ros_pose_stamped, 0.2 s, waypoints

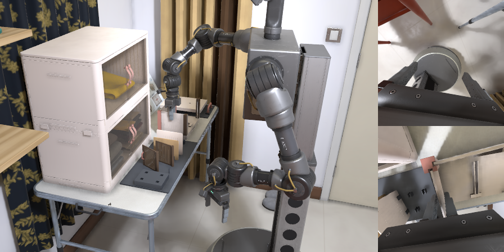R 518 -382 124, 0 0 -100, -14 -99 0, 18. L 209 210 -10, 0 -1 -100, 65 -76 1, 110. Base. Camera 122 1481 1006, 14 -89 -44, -99 -17 2
right_pose: {position: {x: 0.5176, y: -0.3825, z: 0.1243}, orientation: {x: -0.997, y: 0.072, z: 0.000, w: 0.000}}
right_gripper: {position: 0.0181}
left_pose: {position: {x: 0.2090, y: 0.2104, z: -0.0097}, orientation: {x: 0.937, y: 0.348, z: 0.000, w: 0.004}}
left_gripper: {position: 0.1100}
base: {forward: 0.0000, left: 0.0000, turn_left: 0.000}

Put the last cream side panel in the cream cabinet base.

right_pose: {position: {x: 0.5177, y: -0.3825, z: 0.1376}, orientation: {x: -0.997, y: 0.073, z: 0.000, w: 0.001}}
left_pose: {position: {x: 0.2090, y: 0.2103, z: -0.0097}, orientation: {x: 0.937, y: 0.348, z: 0.000, w: 0.004}}
